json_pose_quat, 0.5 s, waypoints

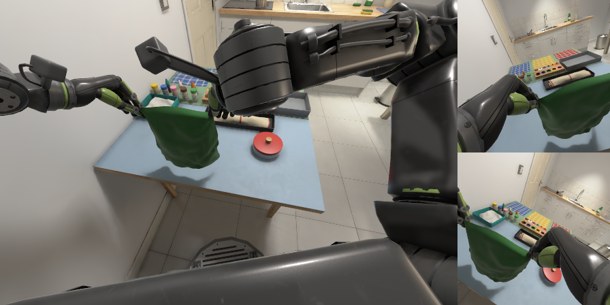R 393 -16 287, 25 24 -94, 95 -22 20, 0, tips 12 51 122, 22 46 124, 3 51 127, -12 47 122, -28 49 110. L 465 180 259, 11 -44 -89, -95 22 -23, 0, tips 15 -44 125, 22 -51 126, 6 -48 125, -13 -46 122, -28 -49 109. Base. Camera 96 -9 517, 60 -9 -79, -14 -99 0
{"right": {"position": [0.393, -0.016, 0.287], "rotation": [0.012, -0.760, -0.626, -0.177], "gripper": 0.000, "thumb": [0.012, 0.051, 0.122], "index": [0.022, 0.046, 0.124], "middle": [0.003, 0.051, 0.127], "ring": [-0.012, 0.047, 0.122], "little": [-0.028, 0.049, 0.110]}, "left": {"position": [0.465, 0.180, 0.259], "rotation": [0.090, 0.587, -0.775, 0.215], "gripper": 0.000, "thumb": [0.015, -0.044, 0.125], "index": [0.022, -0.051, 0.126], "middle": [0.006, -0.048, 0.125], "ring": [-0.013, -0.046, 0.122], "little": [-0.028, -0.049, 0.109]}, "base": [0.000, 0.000, 0.000]}

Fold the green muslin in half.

{"right": {"position": [0.379, -0.013, 0.262], "rotation": [0.014, -0.770, -0.619, -0.151], "thumb": [0.020, 0.084, 0.101], "index": [0.018, 0.025, 0.113], "middle": [0.005, 0.035, 0.119], "little": [-0.028, 0.050, 0.110]}, "left": {"position": [0.451, 0.188, 0.261], "rotation": [0.052, 0.557, -0.813, 0.162], "thumb": [0.021, -0.085, 0.102], "index": [0.018, -0.027, 0.113], "middle": [0.005, -0.037, 0.119]}}
